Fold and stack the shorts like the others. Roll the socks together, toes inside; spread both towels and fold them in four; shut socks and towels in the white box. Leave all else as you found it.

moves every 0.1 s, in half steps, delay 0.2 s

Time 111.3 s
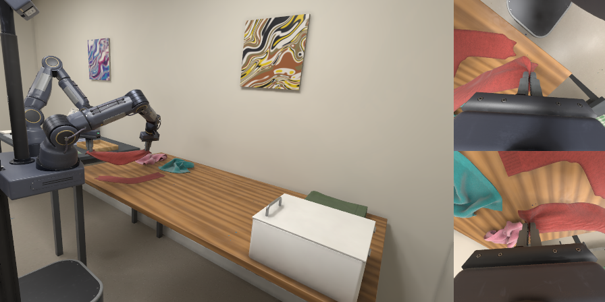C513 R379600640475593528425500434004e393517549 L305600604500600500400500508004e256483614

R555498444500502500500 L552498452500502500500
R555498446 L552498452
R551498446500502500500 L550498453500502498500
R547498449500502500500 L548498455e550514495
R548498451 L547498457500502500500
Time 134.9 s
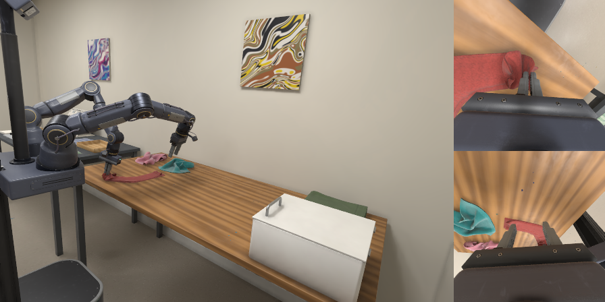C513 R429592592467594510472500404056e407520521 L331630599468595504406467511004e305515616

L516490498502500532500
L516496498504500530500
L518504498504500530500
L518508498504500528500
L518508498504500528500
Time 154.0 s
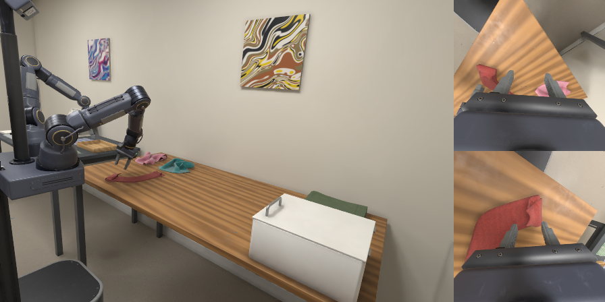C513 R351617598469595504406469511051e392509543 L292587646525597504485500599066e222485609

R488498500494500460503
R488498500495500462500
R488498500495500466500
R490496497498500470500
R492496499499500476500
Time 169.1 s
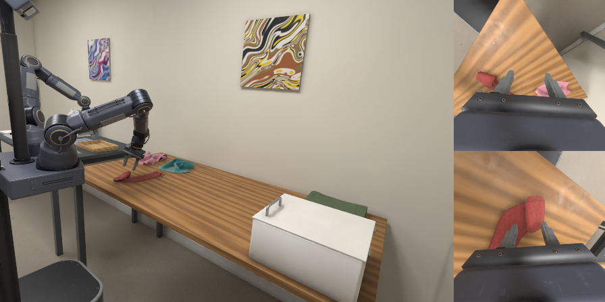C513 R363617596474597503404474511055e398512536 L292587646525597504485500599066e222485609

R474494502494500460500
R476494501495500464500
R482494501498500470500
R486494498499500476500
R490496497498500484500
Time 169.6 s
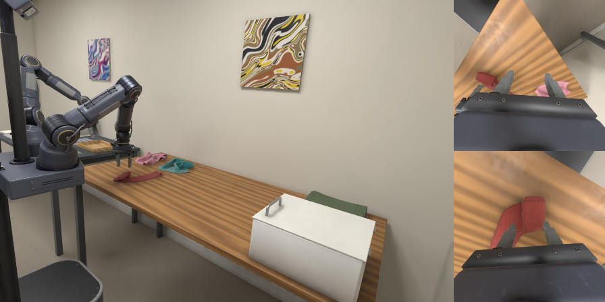C513 R357616597508600499401508511058e379501551 L291587646525597504485500599066e222485609

R496498499499502494503
hold
hold
hold
hold
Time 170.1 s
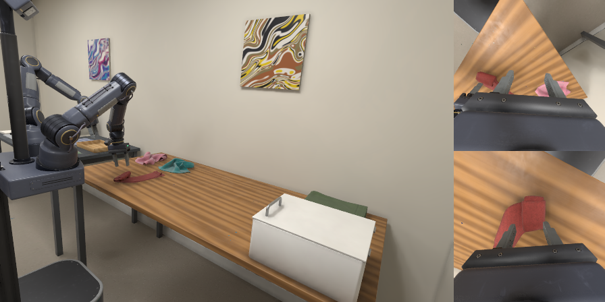C513 R355615597517598498402518512058e375500554 L291587646525597504485500599066e222485609

hold
hold
hold
R501500496
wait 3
R490510499499500494500
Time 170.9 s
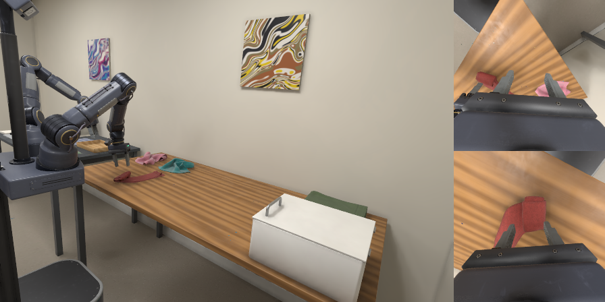C513 R355615597517598498402517512061e375500554 L291587646525597504485500599066e222485609

R478522501498500488503
R472526504498498484500
R474526504498498482500
R474526504499500482500
R476526501500500484503
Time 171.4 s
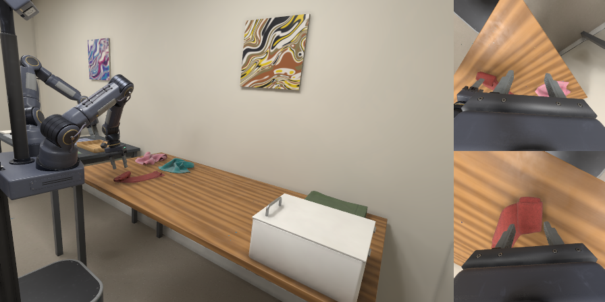C513 R351620598527596497404527511061e367503563 L291587646525597504485500599066e222485609

R486526500498500488500e472526532
R498526498499500494500
R506528497499500496500
R506526497501500496496
R504526497501500496500
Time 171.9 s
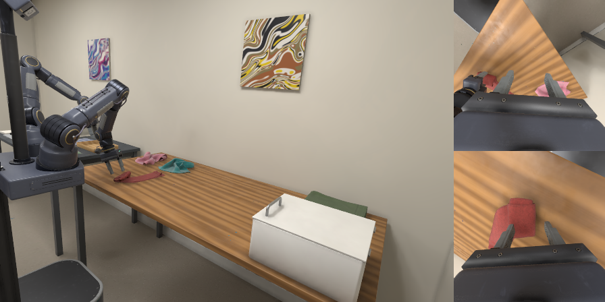C513 R348628598536593496407536510064e360509571 L291587646525597504485500599066e222485609

R504524497499500496500
R504518497500500502500
R504508497501500508500
R506504497502500514496
R506504497502500516500
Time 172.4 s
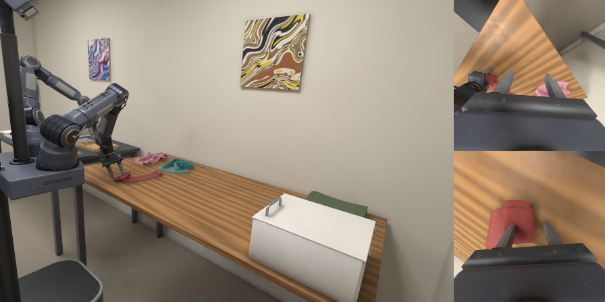C513 R349633598536593496407536511060e360512573 L291587646525597504485500599066e222485609

R504504497502500518496
R504506497502500518500
R504506497502500514496
R504504497502500512500
R502502498501500506496
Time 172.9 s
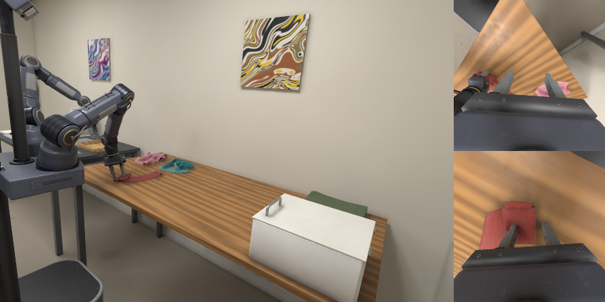C513 R350635598523597498403523511048e368513569 L291587646525597504485500599066e222485609

R503500495
R501500496500500498496
R504500497500500498500
R504502497500500498496
R504502497499500496500
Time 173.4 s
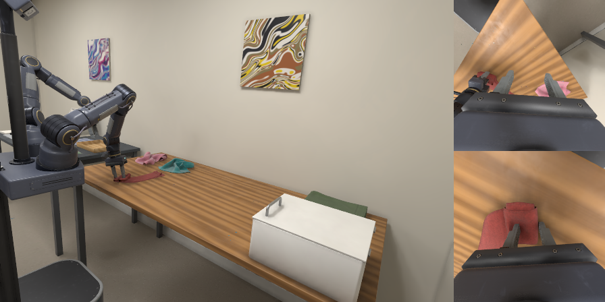C513 R351635598521598498403521511040e370513568 L291587646525597504485500599066e222485609

R504502497499500496496
R506502497499500496500
R506502497500500498496
R506502497500500498500
R504502497502500498496
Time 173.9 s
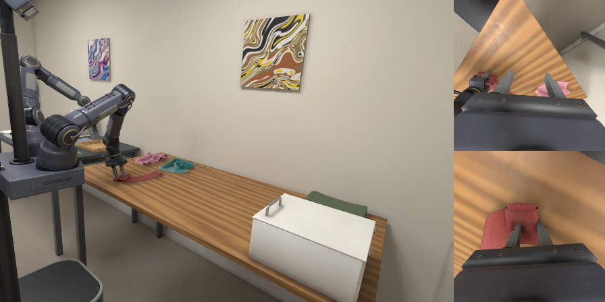C513 R352635598524597497404524511030e369513569 L291587646525597504485500599066e222485609

R504502497502500498500
R504502497500500498496
hold
R500502498500500500496
hold
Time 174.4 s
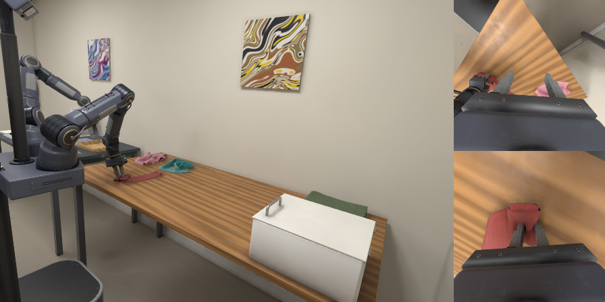C513 R352635598526596497404526511023e368513569 L291587646525597504485500599066e222485609

R500502498500500502496
hold
R502502498500500500496
hold
R501502496500500500496
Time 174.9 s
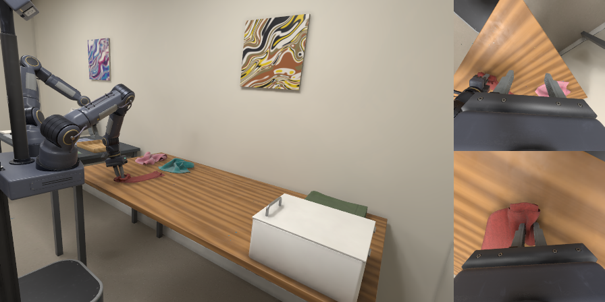C513 R352635598526597497404526511015e368513569 L291587646525597504485500599066e222485609

hold
R502502498502500502497
hold
R502502498500500500497
hold
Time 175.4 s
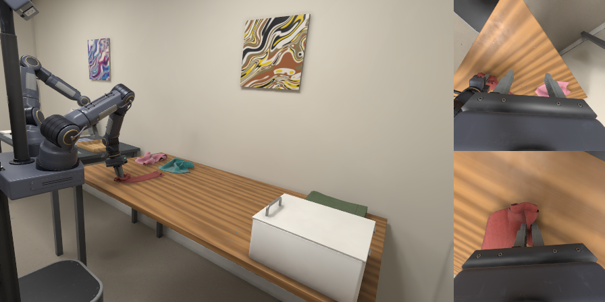C513 R352635598526597498404526511011e368513569 L291587646525597504485500599066e222485609

hold
hold
R500502498500500500497
R502500498500500502505
R508492497501496510500
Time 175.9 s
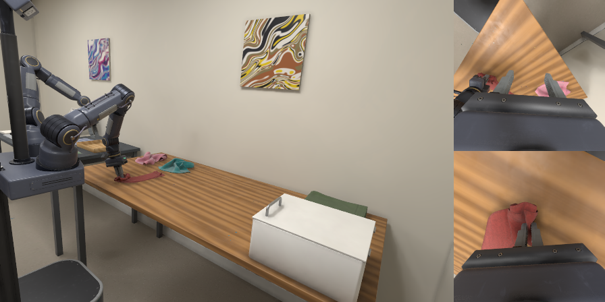C513 R352635598526597497404526511007e368513569 L291587646525597504485500599066e222485609

R514484496503490520505
R516478498501488524500
R516476498502486526500
R514474498501486524500
R514474498501486524500
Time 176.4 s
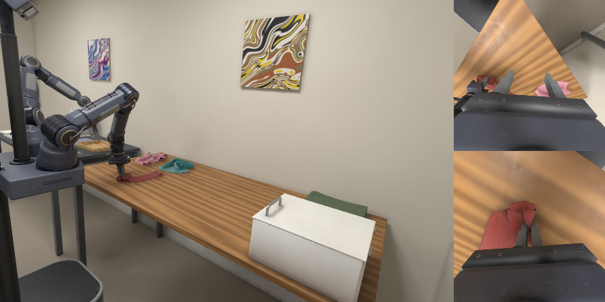C513 R355631598511599500401511503007e378511560 L291587646525597504485500599066e222485609

R512480500499486520500
R514488502497484519500
R515490504497480519500
R517488504495476519500
R521486503495472521500
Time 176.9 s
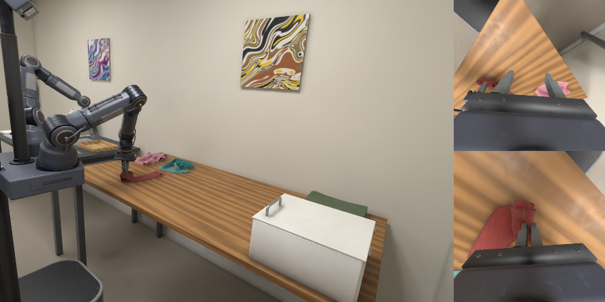C513 R359627598492600498401492489007e391514549 L291587646525597504485500599066e222485609

R521486505495472523500e541546474
R521484503495472523500e535546479
R519484503495474521500
R516486502495478519500
R512490502496482515500
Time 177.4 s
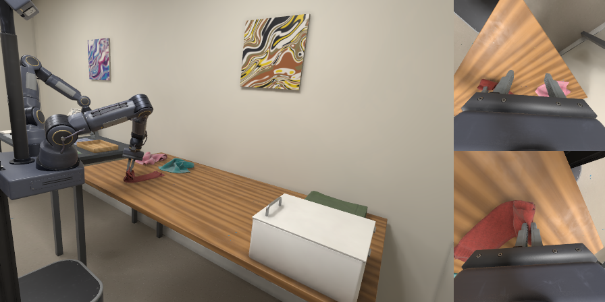C513 R364623600475596490410473467007e400524543 L292587646525597504485500599066e222485609

R508494501499488508500
hold
hold
R498498498500500500500
hold
hold
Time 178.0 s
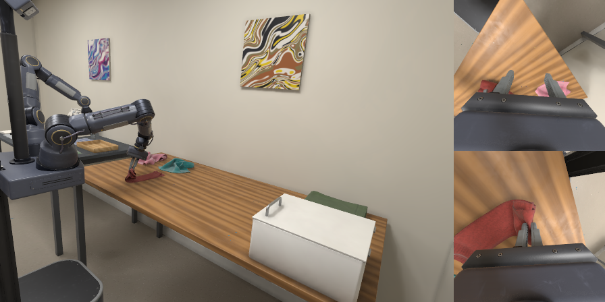C513 R366622600469594485415466459007e402528543 L291587646525597504485500599066e222485609

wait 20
R504500499497494505500
R508502503493488509500
R513504504490482514500
R513504504488478518500
R515504504486476518500
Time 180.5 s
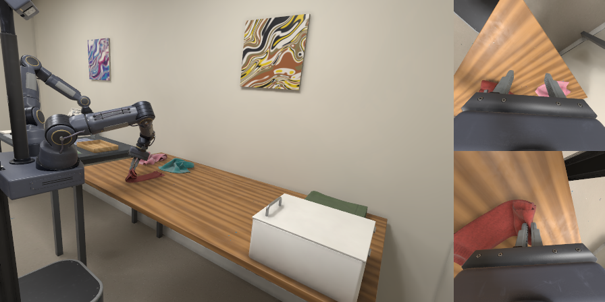C513 R367622601465591479421459455007e402532545 L291587646525597504485500599066e222485609

R517504504486476518500
R517504504486476518500
R514504502486478518500
R514502502488480514500
R512502502489482512500
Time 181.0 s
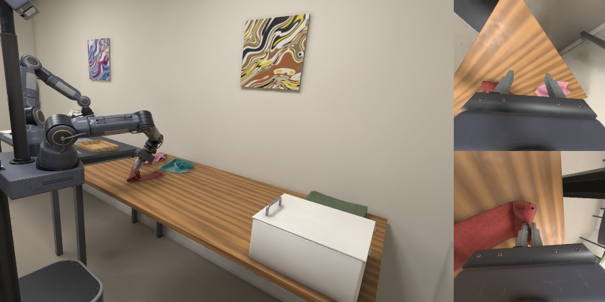C513 R372623602456581460440441446007e398544554 L291587646525597504485500599066e222485609

R513508506491488509500
R513514508493490507500
R516518510495492505500
R516516510493492505500
R516518510493492507500
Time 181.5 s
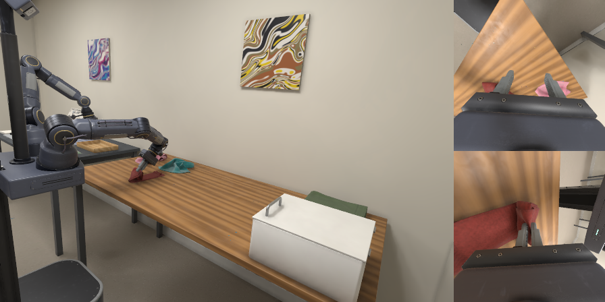C513 R375626605455574449451432445007e391553562 L291587646525597504485500599066e222485609

R513516508493492507500
hold
R502502500
hold
hold
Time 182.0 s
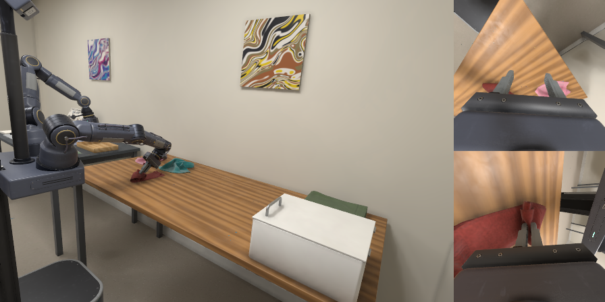C513 R378629607455569444457428446007e383561569 L291587646525597504485500599066e222485609

R499498496
hold
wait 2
R500498498500500500515 L500498498500500500509
L500498498500500500522
hold
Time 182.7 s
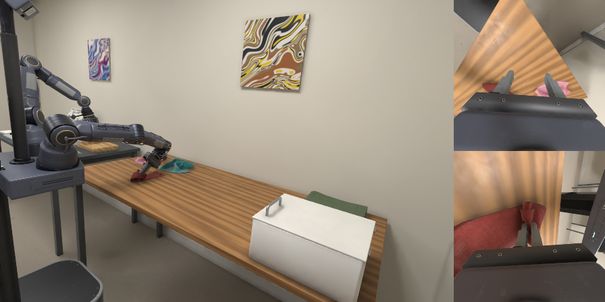C513 R378629607455569444457428446007e383561569 L291587646525597504485500599066e222485609

hold
hold
hold
R499498496
L499498496500500500513
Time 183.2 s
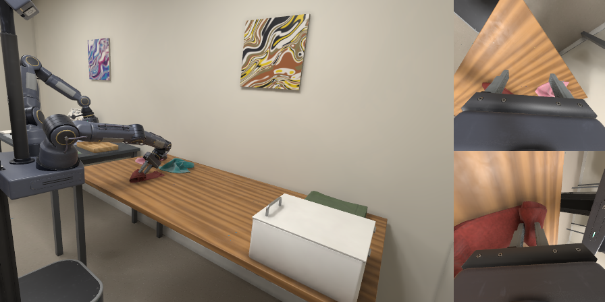C513 R378629607455569444457428446022e383561569 L291587646525597504485500599088e222485609

hold
hold
L500500498
R500498498 L500500498500500500509
R502494502504500497500
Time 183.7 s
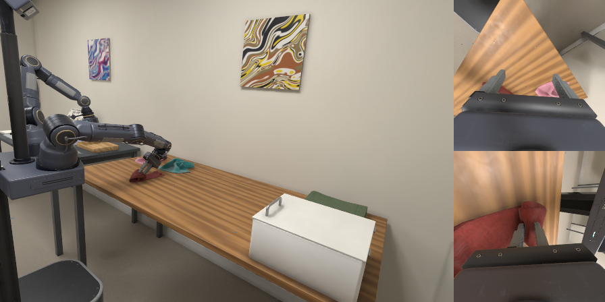C513 R378629607455569444457428446022e383561569 L291587646525597504485500599101e222485609

R507492507507498495503
R512490512511500492500
R512490514511500490505 L500498498
R512488514513500490500
R512488514513500490506
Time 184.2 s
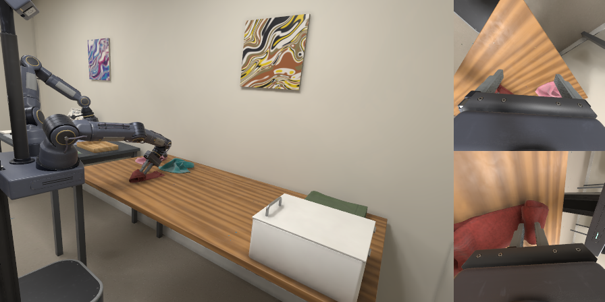C513 R381627610459575448453434441022e385557568 L291587646525597504485500599110e222485609

R512488512511500492500
R510488511511500492508
R505482505514500488500
R502474498518500485507e537448463
R499468496522500483500
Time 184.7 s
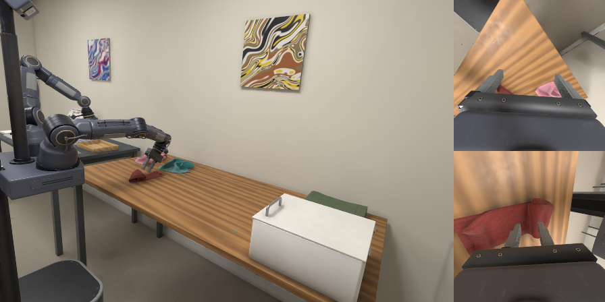C513 R383624613465583457448445435036e388550566 L292587646525597504485500599110e222485609

R499466496524500483507
R497466496522500483500
R497468494522500485506
R495478491518500487500
R492486487516500488507
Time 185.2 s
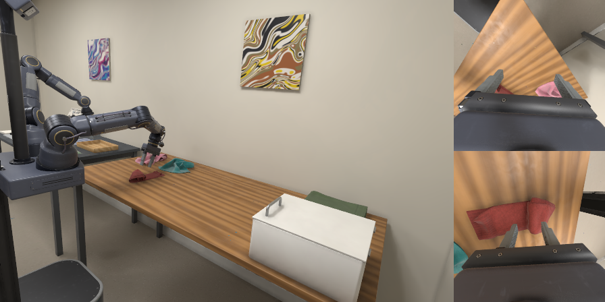C513 R383617612479594474441467426056e396533554 L291587646525597504485500599110e222485609

R489492481518500485500 L500498498
R487492480522500483509
R485490478524500483500
R485490476524500483508
R487490476524500483500
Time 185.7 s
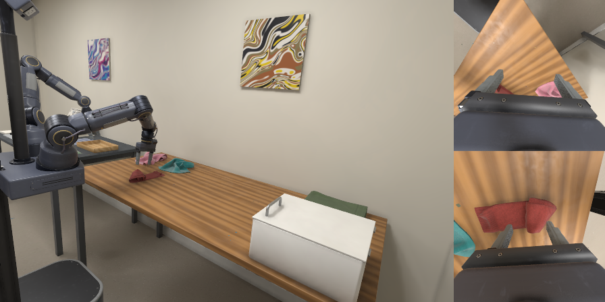C513 R380614608493599491438489422072e398521544 L292587646525597504485500599110e222485609

R485490478522500483505e494458471
R485490482520500485500
R490492485515500490500
R495494491509500493500
R497496494
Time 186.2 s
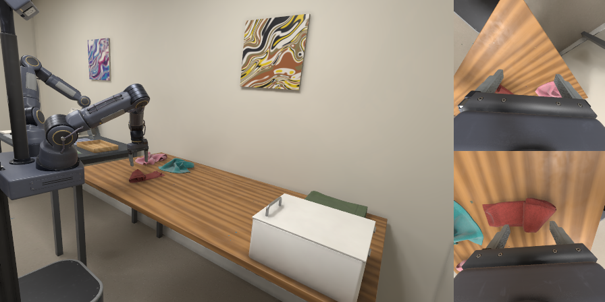C513 R377612603507599510438512422085e396510537 L292587646525597504485500599110e222485609

R498498498500500500500
R500500498
B500499501
B502493508
R500498498 B506481522
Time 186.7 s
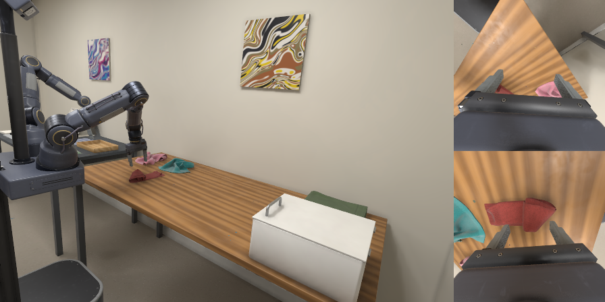C513 R376612603508599511438514422085e396509537 L292587646525597504485500599110e222485609

B510467539
B514456553
B518448563
B520442570
B521439573
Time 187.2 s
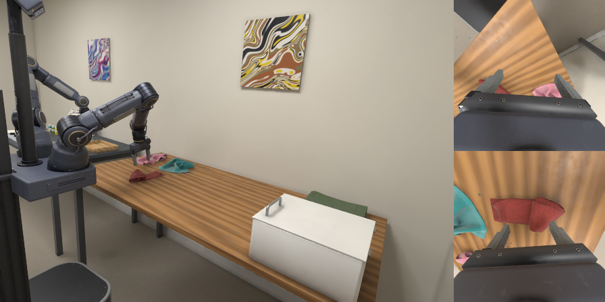C513 R381612611507599512450514414085e410509548 L291587641525597507471500596110e228485595

B520442570
B518447564
B515456554
B511466541
B507478527
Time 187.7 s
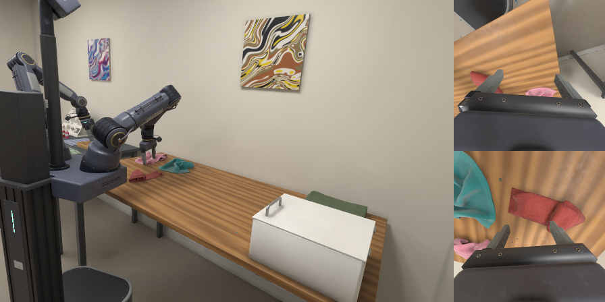C513 R387612625503599513472514405085e429509571 L292587632522597513449500586110e241485572

hold
hold
hold
hold
hold
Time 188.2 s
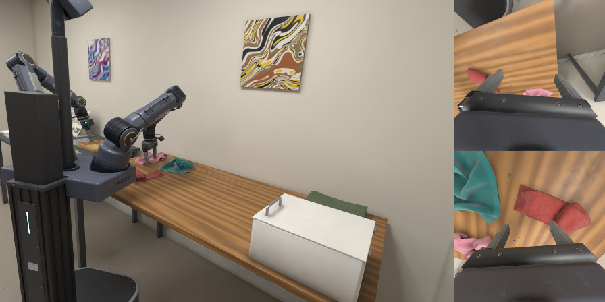C513 R386612627503599513477514404085e432509576 L291587631522597514445500583110e245485568

R497502492502502500500 L512502500500508500500
R492502485502504500500 L521506503500514498500
R489502479502506500500 L529508508499520496500
R489504477502508498500 L534510509501522496500
R488506475504510497500 L538510511501526496500
